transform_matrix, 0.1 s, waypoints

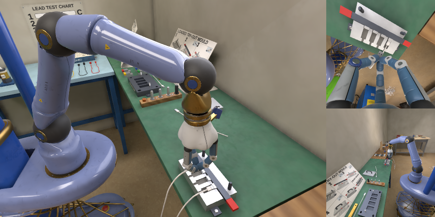R 500 -218 120, 6 -3 -100, 20 -98 4, 2, tips 0 -12 146, 2 4 145, -10 4 145. Base. Camera 386 -556 532, 7 83 -55, 99 -11 -4
matrix: 0.979 0.195 0.057 0.500 0.197 -0.980 -0.026 -0.218 0.051 0.037 -0.998 0.120; gripper: 0.002; thumb: 0.000 -0.012 0.146; index: 0.002 0.004 0.145; middle: -0.010 0.004 0.145
base: 0.000 0.000 0.000

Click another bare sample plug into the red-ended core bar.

matrix: 0.980 0.195 -0.028 0.516 0.196 -0.980 0.017 -0.214 -0.024 -0.022 -0.999 0.057; gripper: 0.000; thumb: 0.000 -0.002 0.141; index: -0.009 -0.005 0.137; middle: 0.003 -0.002 0.138
